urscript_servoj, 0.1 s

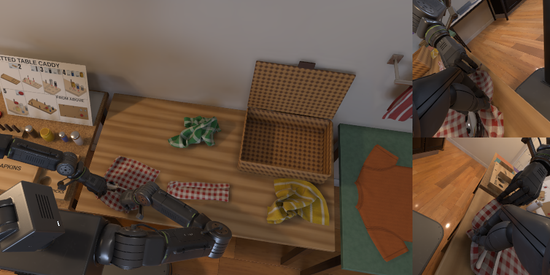R joints 23 52 -65 128 60 -53 -18, 273 -77 48, -13 2 -99, 15 99 0, 0, tips 11 39 103, 18 37 104, 3 41 107, -11 38 102, -24 40 92. L joints 84 40 -125 119 93 -27 -30, 301 52 70, -14 2 -99, 15 99 0, 0, tips 11 -34 106, 16 -42 105, 4 -41 107, -11 -39 103, -23 -40 92. Torso joints 765. Base. Camera -51 -435 1420, 45 6 -89, 15 -99 1
servoj([0.3958, 0.9130, -1.1276, 2.2256, 1.0398, -0.9330, -0.3154]) # right
rq_move(255) # right
set_thumb([0.011, 0.039, 0.103]) # right
set_index([0.018, 0.037, 0.104]) # right
set_middle([0.003, 0.041, 0.107]) # right
set_ring([-0.011, 0.038, 0.102]) # right
set_little([-0.024, 0.040, 0.092]) # right
servoj([1.4580, 0.6914, -2.1736, 2.0841, 1.6175, -0.4727, -0.5167]) # left
rq_move(255) # left
set_thumb([0.011, -0.034, 0.106]) # left
set_index([0.016, -0.042, 0.105]) # left
set_middle([0.004, -0.041, 0.107]) # left
set_ring([-0.011, -0.039, 0.103]) # left
set_little([-0.023, -0.040, 0.092]) # left
set_torso([0.765])
set_base([0.000, 0.000, 0.0000])

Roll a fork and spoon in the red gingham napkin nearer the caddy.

servoj([0.4602, 0.8956, -1.1086, 2.1455, 1.2188, -0.9746, -0.3821]) # right
set_thumb([0.016, 0.064, 0.090]) # right
set_index([0.015, 0.023, 0.096]) # right
set_middle([0.004, 0.030, 0.100]) # right
set_little([-0.023, 0.041, 0.092]) # right
servoj([1.4349, 0.7023, -2.0919, 1.9923, 1.8591, -0.5896, -0.7111]) # left
set_thumb([0.014, -0.054, 0.098]) # left
set_index([0.017, -0.032, 0.101]) # left
set_middle([0.004, -0.034, 0.103]) # left
